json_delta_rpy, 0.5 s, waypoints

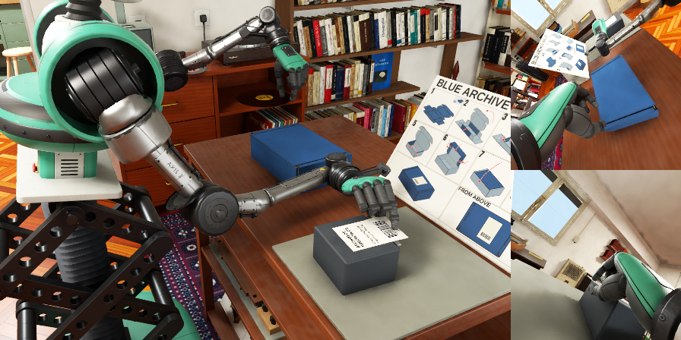R 514 -428 811, -16 -83 -53, -10 -52 85, 0, tips 15 37 125, 15 61 126, 6 43 74, -10 40 66, -22 39 60. L 588 116 905, -1 0 -100, -17 98 0, 17, tips 15 -24 124, 15 -70 125, 6 -44 74, -10 -40 66, -21 -39 60. Base. Camera -4 -962 1298, 37 81 -46, 91 -42 -2

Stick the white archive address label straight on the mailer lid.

{"right": {"position": {"x": 0.0, "y": -0.1, "z": -0.6}, "thumb": {"thumb_x": 0.2, "thumb_y": 8.1, "thumb_z": -2.1}, "index": {"index_x": 1.1, "index_y": -7.2, "index_z": -2.3}, "middle": {"middle_x": 0.0, "middle_y": 0.1, "middle_z": -2.9}, "ring": {"ring_x": 0.0, "ring_y": 0.0, "ring_z": -3.0}, "little": {"little_x": 0.0, "little_y": 0.0, "little_z": -2.0}}, "left": {"position": {"x": 0.2, "y": -0.1, "z": 0.1}, "thumb": {"thumb_x": -0.2, "thumb_y": 0.0, "thumb_z": -0.1}, "index": {"index_x": -0.1, "index_y": -0.3, "index_z": -0.1}, "middle": {"middle_x": -0.4, "middle_y": 0.0, "middle_z": 0.6}, "ring": {"ring_x": -0.8, "ring_y": -0.1, "ring_z": -0.1}, "little": {"little_x": 0.2, "little_y": 0.0, "little_z": 0.1}}, "base": {"forward": 0.1, "left": 0.0, "turn_left": 0.0}}
